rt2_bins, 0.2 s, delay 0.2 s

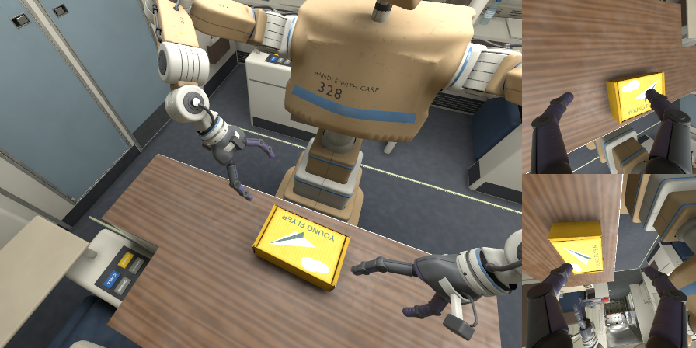R 412 -149 196, -10 57 -82, -99 5 15, 110, tips 0 -64 146, 0 63 147. L 556 174 184, 22 -43 -88, -15 -90 41, 110, tips 0 64 146, 0 -63 147. Base. Camera 709 7 683, -50 -26 -82, -41 91 -4

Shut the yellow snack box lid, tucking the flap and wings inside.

1 128 128 128 128 128 128 33 128 128 128 128 128 128 128 128 128 128 128 128 32 128 128 128 128 128 128 128 128 128
